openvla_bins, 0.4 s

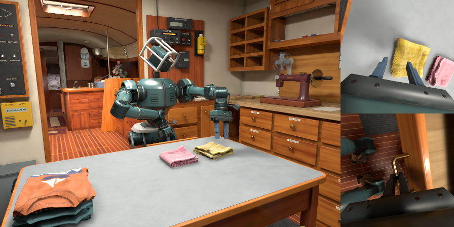R -2 209 1479, 33 94 2, 43 -13 -89, 12. L 247 108 1126, 0 99 -13, -81 -7 -59, 51. Base. Camera 1165, -2 -99 -16

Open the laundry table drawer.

122 126 140 138 127 131 0 128 128 128 128 128 128 117 128 128 128
